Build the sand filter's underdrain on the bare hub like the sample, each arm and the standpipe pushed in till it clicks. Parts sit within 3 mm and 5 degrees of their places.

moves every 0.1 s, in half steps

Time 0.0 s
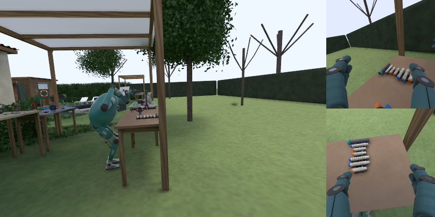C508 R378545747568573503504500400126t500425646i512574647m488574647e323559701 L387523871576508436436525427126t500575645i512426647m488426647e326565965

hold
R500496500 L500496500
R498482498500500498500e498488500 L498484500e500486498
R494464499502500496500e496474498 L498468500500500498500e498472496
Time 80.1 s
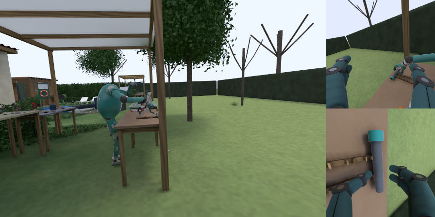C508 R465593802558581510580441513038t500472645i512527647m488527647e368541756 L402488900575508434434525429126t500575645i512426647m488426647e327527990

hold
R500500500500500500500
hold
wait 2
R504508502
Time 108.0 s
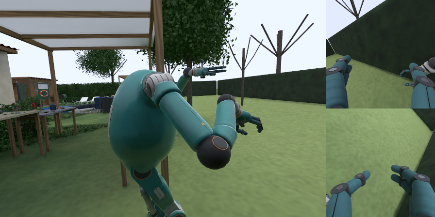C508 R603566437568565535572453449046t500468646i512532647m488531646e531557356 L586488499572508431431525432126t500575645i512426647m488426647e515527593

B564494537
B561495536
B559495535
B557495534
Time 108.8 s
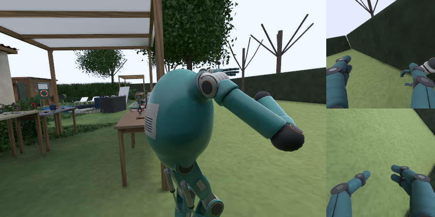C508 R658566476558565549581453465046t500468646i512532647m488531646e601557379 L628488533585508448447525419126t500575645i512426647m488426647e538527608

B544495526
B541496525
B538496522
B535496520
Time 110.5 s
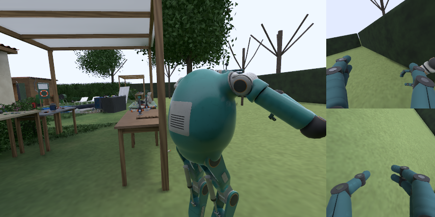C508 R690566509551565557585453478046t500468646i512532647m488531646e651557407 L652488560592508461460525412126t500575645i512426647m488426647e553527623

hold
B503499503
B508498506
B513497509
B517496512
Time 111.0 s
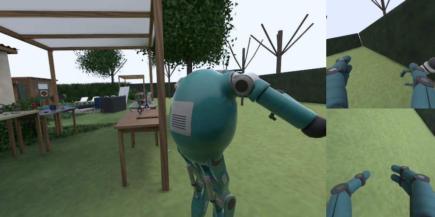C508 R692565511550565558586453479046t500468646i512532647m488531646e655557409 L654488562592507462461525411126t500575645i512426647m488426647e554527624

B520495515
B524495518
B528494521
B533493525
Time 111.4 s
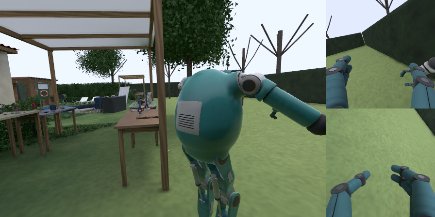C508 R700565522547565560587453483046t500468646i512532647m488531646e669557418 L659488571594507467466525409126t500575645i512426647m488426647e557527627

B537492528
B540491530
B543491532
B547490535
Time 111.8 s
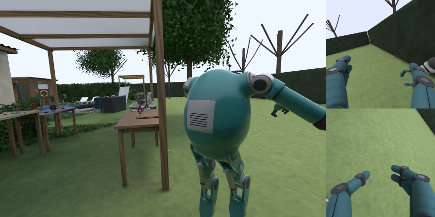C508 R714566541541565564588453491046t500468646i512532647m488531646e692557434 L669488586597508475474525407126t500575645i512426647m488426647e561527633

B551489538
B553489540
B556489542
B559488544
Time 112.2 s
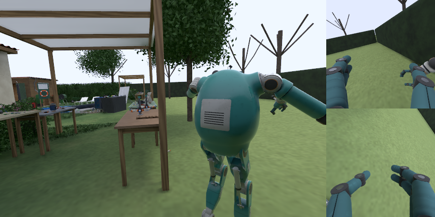C508 R727566564534565568588453500046t500468646i512532647m488531646e719557460 L677488604599508485484525405126t500575645i512426647m488426647e566527641

B561488546
B565487549
B567487550
B568487551
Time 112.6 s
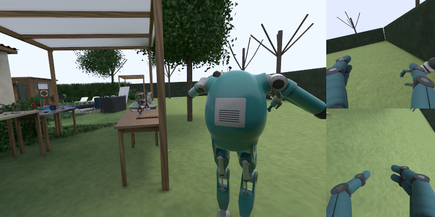C508 R742566602523565573587453514046t500468646i512532647m488531646e748557494 L686488634600508501499525403126t500575645i512426647m488426647e570527651

B570487552
B572486553
B573486554
B574486556
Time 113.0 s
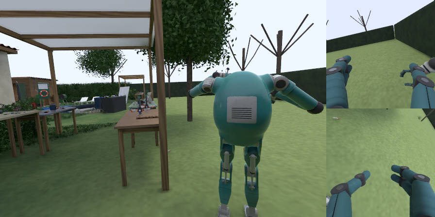C508 R750566642512565575584453528046t500468646i512532647m488531646e774557536 L691488665598508517515525404126t500575645i512426647m488426647e573527664

B575486557
B576485556
B576485556
B575486556
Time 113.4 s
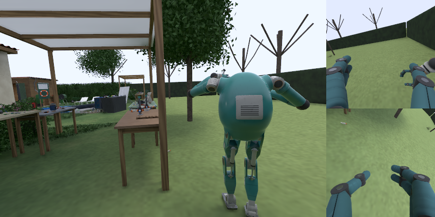C508 R752566686499565576578453541046t500468646i512532647m488531646e793557585 L690488699594508533531525408126t500575645i512426647m488426647e574527677

B574486556
B575486556
B574486555
B573486555
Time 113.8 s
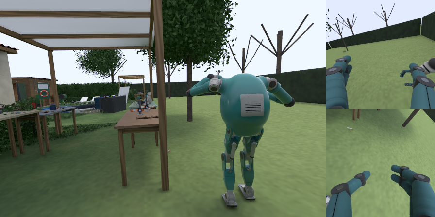C508 R747566729486565575570453554046t500468646i512532647m488531646e804557636 L683488731587508548545525414126t500575645i512426647m488426647e573527691

B572486554
B570486553
B569487552
B567487550
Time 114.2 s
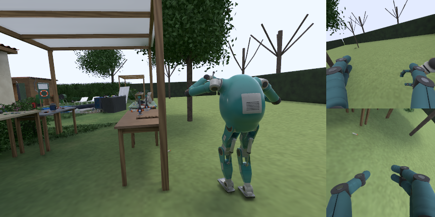C508 R736566768474565572560453564046t500468646i512532647m488531646e807557686 L673488760578508562558525423126t500575645i512426647m488426647e570527703

B565487548
B562488546
B559488544
B557488543
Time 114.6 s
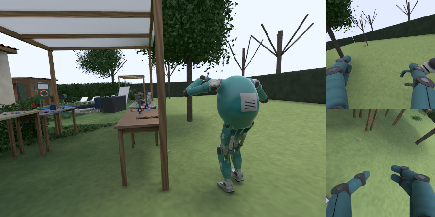C508 R720566801464565567551453572046t500468646i512532647m488531646e802557730 L659488784569508572569525432126t500575645i512426647m488426647e565527713

B554489541
B551490539
B548490536
B545490533
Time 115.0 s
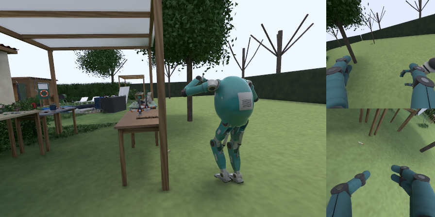C508 R706566824458565563543453577046t500468646i512532647m488531646e794557765 L647488801561508579575525439126t500575645i512426647m488426647e561527721

B540491530
B537492527
B533493525
B530494522
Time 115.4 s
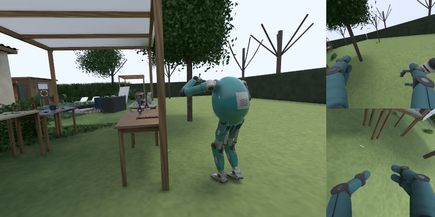C508 R691566844452565559535453581046t500468646i512532647m488531646e786557790 L634488815553508584581525447126t500575645i512426647m488426647e557527727

B525494519
B521495516
B517496513
B513497510
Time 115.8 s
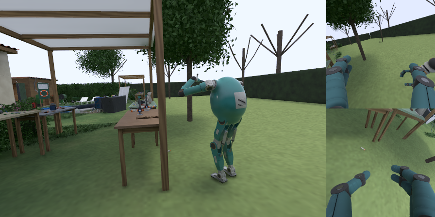C508 R682566854449565556531453583046t500468646i512532647m488531646e780557805 L627488822549508587583525451126t500575645i512426647m488426647e554527730

B509498507
hold
B501499501
B500498501
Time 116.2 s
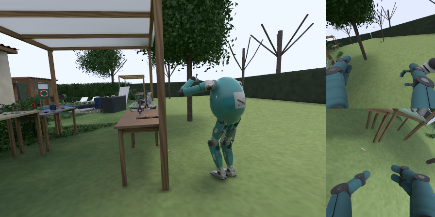C508 R680566856448565556530453583046t500468646i512532647m488531646e778557808 L625488824548508588584525452126t500575645i512426647m488426647e553527730

B501497504
B503495506
B504493508
B505491509
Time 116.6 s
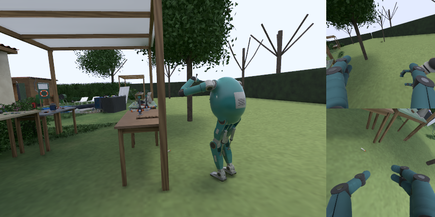C508 R679566858447565555529453583046t500468646i512532647m488531646e778557812 L625488824546508588585525453126t500575645i512426647m488426647e555527730

B505490511
B505488512
B506487514
B507486516
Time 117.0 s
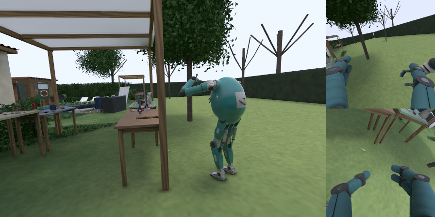C508 R678566861446565553526453584046t500468646i512532647m488531646e778557819 L625488826544508590586525456126t500575645i512426647m488426647e558527730

B509484518
B509482520
B510480522
B510479523
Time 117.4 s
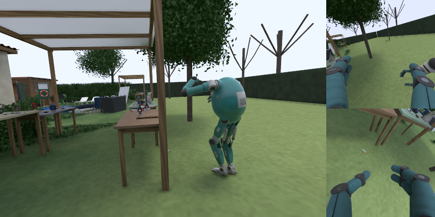C508 R674566868442565550521453586046t500468646i512532647m488531646e777557832 L623488830538508592589525462126t500575645i512426647m488426647e563527729

B511478524
B512476526
B513475528
B513474529
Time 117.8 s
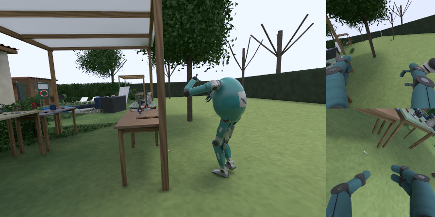C508 R670566877439565545514453587046t500468646i512532647m488531646e775557848 L622488834531508595592525469126t500575645i512426647m488426647e569527729

B514473531
B515471532
B515470533
B516469534
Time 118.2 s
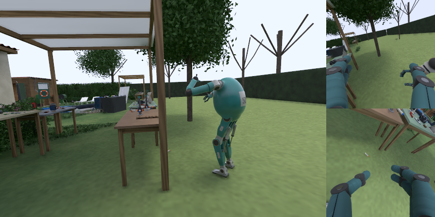C508 R664565885435565540507453588046t500468646i512532647m488531646e771557868 L620488839523507597594525476126t500575645i512426647m488426647e577527730

B517468536
B517467537
B517466538
B518466538
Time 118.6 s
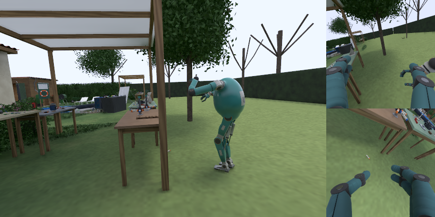C508 R655566896431565532496453588046t500468646i512532647m488531646e763557890 L616488845511508599596525488126t500575645i512426647m488426647e586527732

B519464540
B519463541
B519463541
B519463542
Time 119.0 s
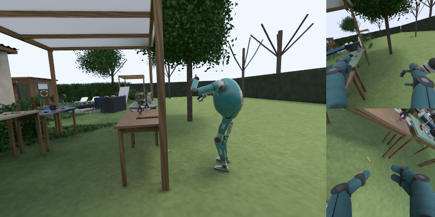C508 R644566907427565523486453587046t500468646i512532647m488531646e752557913 L612488851498508600597525500126t500575645i512426647m488426647e596527735

B520462543
B520461543
B521460544
B521460545
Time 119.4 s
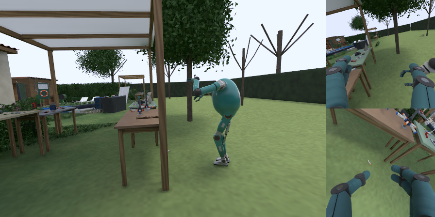C508 R631566916425565513474453584046t500468646i512532647m488531646e738557937 L607488857486508599596525512126t500575645i512426647m488426647e605527739

B521460545
B521459545
B522460545
B522460545
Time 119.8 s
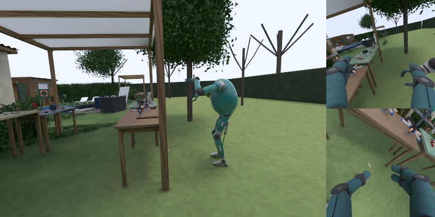C508 R616566924424565503463453580046t500468646i512532647m488531646e719557959 L600488862472508596594525525126t500575645i512426647m488426647e615527745

B522459546
B521459545
B521459545
B521459546
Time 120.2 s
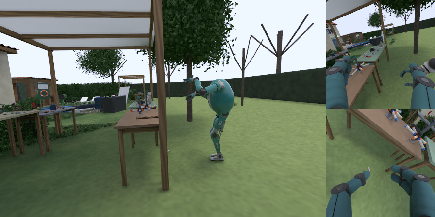C508 R601565930424565493453453574046t500468646i512532647m488531646e698557978 L593488866459508591589525538126t500575645i512426647m488426647e624527753

B521460545
B521460545
B521460545
B521460544
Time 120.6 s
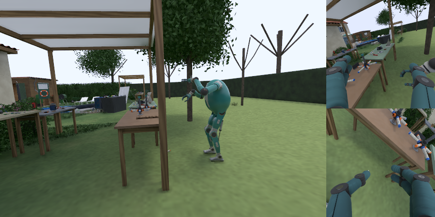C508 R585566933426565483443453567046t500468646i512532647m488531646e674557995 L586488869448508585583525549126t500575645i512426647m488426647e631527761

B521461544
B520461543
B520462543
B519463541
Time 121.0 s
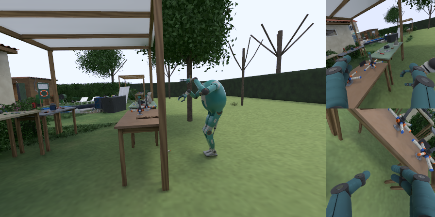C508 R569566935429565473435453559046t500468646i512532647m488531646e650557999 L578488872437508577576525560126t500575645i512426647m488426647e637527770

B519463541
B519464540
B519465540
B518466538
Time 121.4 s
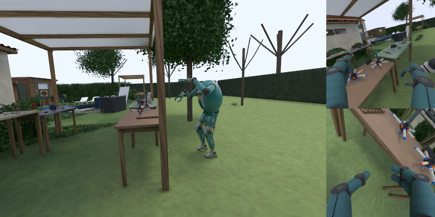C508 R556566934432565466429453552046t500468646i512532647m488531646e626557999 L572488872429508570569525567126t500575645i512426647m488426647e642527779

B517467536
B516468536
B516469535
B515470533
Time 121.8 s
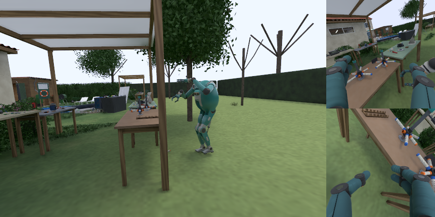C508 R541566932437565458423453543046t500468646i512532647m488531646e603557999 L564488873421508561561525575126t500575645i512426647m488426647e645527787

B515470532
B514472531
B514473530
B513475528
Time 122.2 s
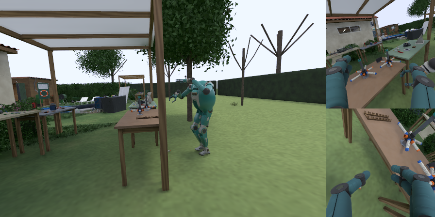C508 R530566929441565452419453535046t500468646i512532647m488531646e584557999 L559488872416508553553525581126t500575645i512426647m488426647e647527795

B512476527
B511477525
B511479523
B510480522
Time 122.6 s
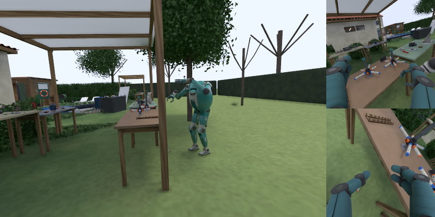C508 R521566926445565447417453529046t500468646i512532647m488531646e567557999 L554488872412508547547525585126t500575645i512426647m488426647e648527801

B509481521
B508483519
B508485516
B507487515
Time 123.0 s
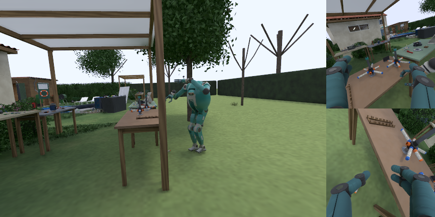C508 R515566924448565445415453525046t500468646i512532647m488531646e555557999 L551488871410508542543525587126t500575645i512426647m488426647e649527806

B506488513
B505490512
B504491510
B503493508
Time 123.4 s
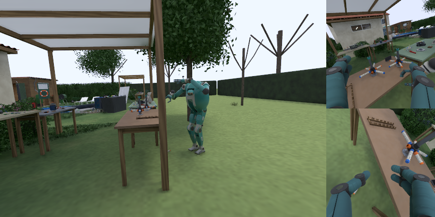C508 R511566921450565442414453521046t500468646i512532647m488531646e548557999 L549488870408508538539525589126t500575645i512426647m488426647e649527809

B503494506
B502496504
hold
hold
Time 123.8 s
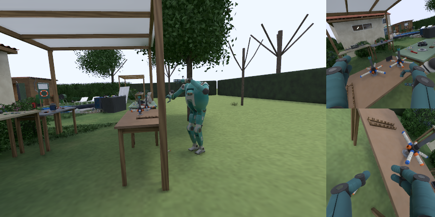C508 R509566921451565442414453520046t500468646i512532647m488531646e545557999 L548488870407508537538525589126t500575645i512426647m488426647e649527810

hold
hold
hold
hold
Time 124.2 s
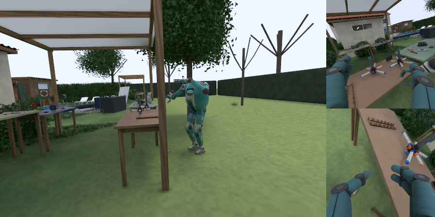C508 R509566921451565442414453520046t500468646i512532647m488531646e545557999 L548488870407508537538525589126t500575645i512426647m488426647e649527810

E487503
E461510
E427519
E395527
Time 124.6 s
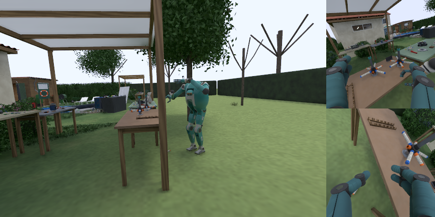C508 R509566921451565442414453520046t500468646i512532647m488531646e545557999 L548488870407508537538525589126t500575645i512426647m488426647e649527810

E373532
E366534
E376532
E400526
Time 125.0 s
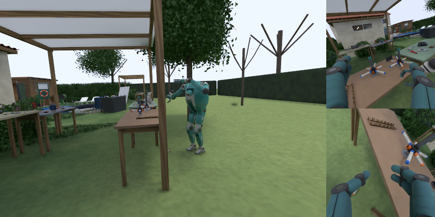C508 R509566921451565442414453520046t500468646i512532647m488531646e545557999 L548488870407508537538525589126t500575645i512426647m488426647e649527810

E436516
hold
hold
hold
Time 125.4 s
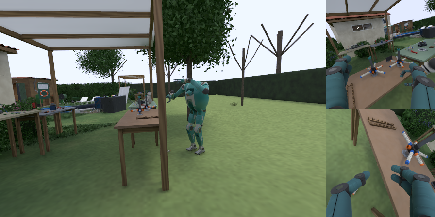C508 R509566921451565442414453520046t500468646i512532647m488531646e545557999 L548488870407508537538525589126t500575645i512426647m488426647e649527810

hold
hold
hold
R501524504504496501500t500503500i500497500m500498500
R501548509507490504500t500505500i500495500m500495500
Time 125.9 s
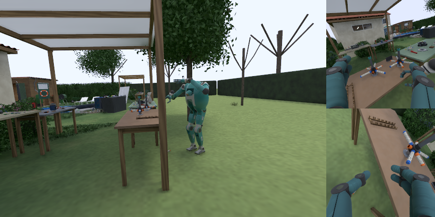C508 R509567921451565442414452519045t500468646i512531647m488531646e546557999 L548488870407508537538525589126t500575645i512426647m488426647e649527810

R501566511515478507500t500504499i500497500m500497500
R499574510522464511500t500516495i500488497m500488497
R497580509527456515500t500505499i500496499m500497500
R496580507528452518500t500512497i500490498m500491498
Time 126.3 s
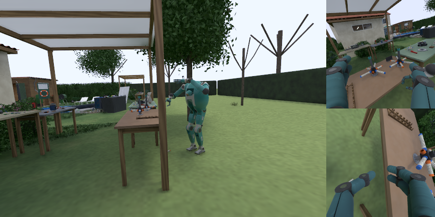C508 R509585923461571441419443487026t500479643i512522645m488523645e547553999 L548488870407508537538525589126t500575645i512426647m488426647e649527810

R496582507528450518500t500493502i500504501m500504501
R495584509526448517500t500493502m500504501
R495586509527448515500
R497590509526448517500
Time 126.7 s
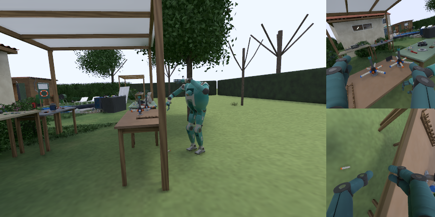C508 R509601924472577443436440452034t500474645i512525646m488525646e543548999 L548488870407508537538525589126t500575645i512426647m488426647e649527810

R498590512524448516500
R500592513525448514500
R499590515527448515500
R501588515527448515500
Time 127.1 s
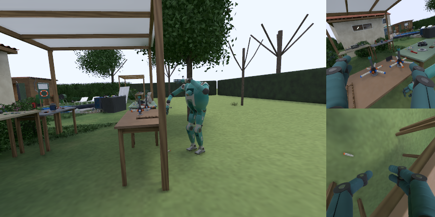C508 R509621927483584449467446422035t500473645i512526646m488526646e538546999 L548488870407508537538525589126t500575645i512426647m488426647e649527810

R503588518525446514500
R503586518525446513500
R503584518528446511500
R503580518528448509500
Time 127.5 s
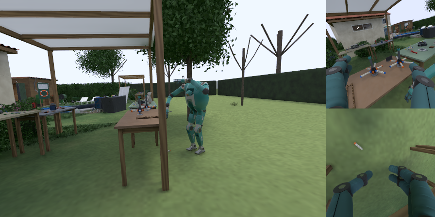C508 R510643931493592462511463408035t500473645i512526646m488526646e534548999 L548488870407508537538525589126t500575645i512426647m488426647e649527810

R503578518529448507500
R503572518529448507500
R503566516530448506500
R502564513530448504500
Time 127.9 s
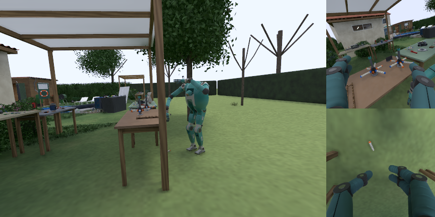C508 R510658935500598482548484414035t500473645i512526646m488526646e532553999 L548488870407508537538525589126t500575645i512426647m488426647e649527810

R501562511527454501500
R501558511523462499500
R501548509517474499500
R500536506508486501500
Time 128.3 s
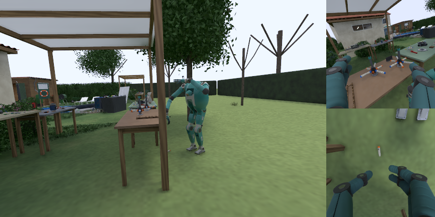C508 R511670937503600497568496427035t500473645i512526646m488526646e534559988 L548488870407508537538525589126t500575645i512426647m488426647e649527810

R499520504504494501500
hold
hold
hold
R502504501 L500502500
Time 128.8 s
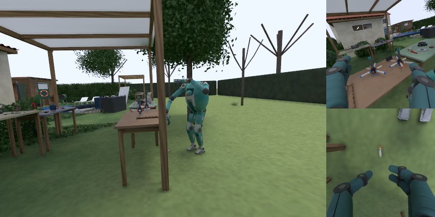C508 R510671938502600497569497428035t500473645i512526646m488526646e536560986 L548488870407508537538525589126t500575645i512426647m488426647e649527810

R506510502501500498500e496506501 L498510499
R507520504e492516504 L497520497501500498500e491520495
R507528504e490528511 L495528496e486530491
R502528501500502500500e487532515 L498528499501500498500e483534488
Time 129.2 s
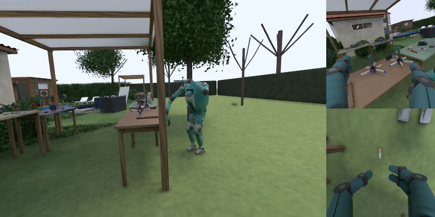C508 R512675939503600498569496428035t500473645i512526646m488526646e535564987 L547492869408508537538524589126t500575645i512426647m488426647e647531809

R501534503501500498500e482538515 L498536499e480542485
R500540500e480544515 L500540500e478548484
R498544499e482550515 L500544500e478552484
R498546499e486552510 L502544501e481554487
